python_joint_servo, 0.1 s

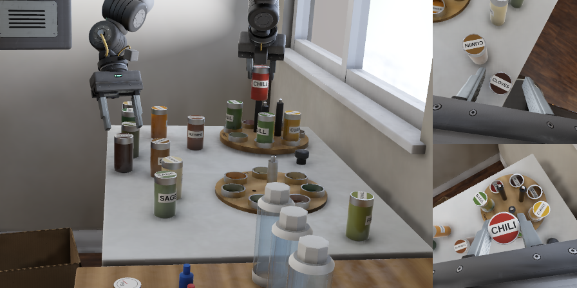R joints 92 24 -102 91 -45 -1 -85, 623 -51 204, 26 50 -83, 88 -47 0, 43. L joints 88 -13 -119 126 -39 -42 -54, 251 -129 115, 5 -56 -83, -100 -10 1, 64. Torso joints 749. Camera -65 -1497 514, 35 89 -30, 93 -36 5
right.servo_j([1.614, 0.427, -1.777, 1.584, -0.786, -0.009, -1.489])
right.gripper.move(0.043)
left.servo_j([1.538, -0.222, -2.077, 2.197, -0.674, -0.730, -0.935])
left.gripper.move(0.064)
torso.move(0.749)

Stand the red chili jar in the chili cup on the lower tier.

right.servo_j([1.622, 0.267, -1.765, 1.436, -0.805, -0.009, -1.430])
right.gripper.move(0.035)
left.servo_j([1.542, -0.223, -2.075, 2.198, -0.676, -0.727, -0.932])
torso.move(0.748)
